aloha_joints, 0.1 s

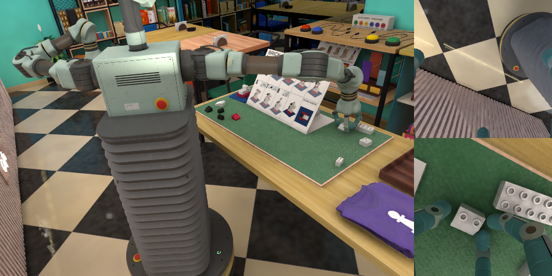R joints 86 113 -114 71 -100 63 -90, 100 -802 28, 9 -16 -98, -87 -49 0, 36, tips 0 -51 147, 12 7 147, -12 7 147. L joints 91 64 -66 131 -125 138 -72, 343 293 252, 0 0 -100, 0 -100 0, 142, tips 0 82 147, 71 -41 147, -71 -41 147. Torso joints 317. Base. Camera -985 -262 702, 85 5 -52, 0 -100 -10
[1.583, 1.112, -1.156, 2.292, -2.189, 2.404, -1.256, 1.00, 0.000, 0.082, 0.147, 0.071, -0.041, 0.147, -0.071, -0.041, 0.147, 1.503, 1.978, -1.995, 1.243, -1.737, 1.106, -1.564, 0.26, 0.000, -0.051, 0.147, 0.012, 0.007, 0.147, -0.012, 0.007, 0.147, 0.317, 0.000, 0.000, 0.000]

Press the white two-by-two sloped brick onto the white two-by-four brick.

[1.583, 1.112, -1.156, 2.293, -2.189, 2.404, -1.256, 1.00, 0.000, 0.082, 0.147, 0.071, -0.041, 0.147, -0.071, -0.041, 0.147, 1.503, 1.978, -1.996, 1.242, -1.736, 1.106, -1.566, 0.20, 0.000, -0.046, 0.147, 0.007, 0.004, 0.147, -0.007, 0.004, 0.147, 0.317, 0.000, 0.000, 0.000]
